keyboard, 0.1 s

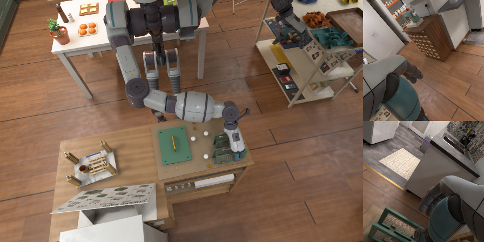R 239 1044 438, -1 100 1, 20 1 -98, 38, tips 21 29 153, 34 87 154, 9 88 154. L 573 801 979, 1 100 0, -96 1 27, 119, tips 22 14 152, 30 -130 154, 6 -130 154. Base. Camera 1210, -3 86 52, 100 4 0

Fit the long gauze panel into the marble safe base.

R> x1
